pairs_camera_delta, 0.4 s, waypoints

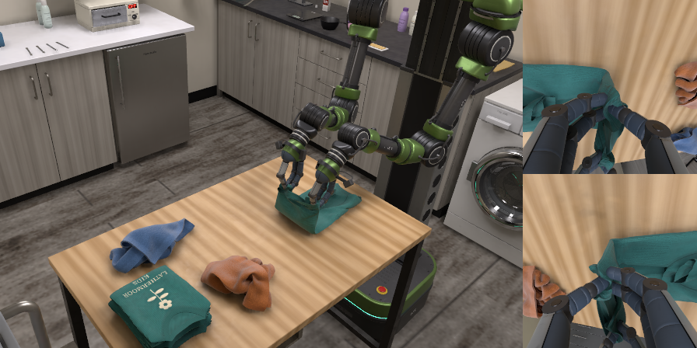R 86 36 1589, -15 93 33, 71 -13 69, 0, tips 0 -10 143, 12 4 145, -12 3 146. L 167 89 1521, -29 85 45, -64 18 -75, 0, tips 0 5 144, 12 -11 143, -12 -8 148. Base. Camera 1851, 5 -83 -56

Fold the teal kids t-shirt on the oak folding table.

R: position x=+37 y=-27 z=+25 rotation rx=-0.9 ry=-0.3 rz=+0.4 thumb thumb_x=+0 thumb_y=+26 thumb_z=-15 index index_x=+0 index_y=-20 index_z=-12 middle middle_x=+0 middle_y=-23 middle_z=-14 | L: position x=+36 y=-27 z=+25 rotation rx=-0.6 ry=-0.5 rz=+0.7 grip=+1 thumb thumb_x=+0 thumb_y=-29 thumb_z=-20 index index_x=+0 index_y=+14 index_z=-7 middle middle_x=+0 middle_y=+28 middle_z=-16 | base forward=+0 left=+0 turn_left=+0.0
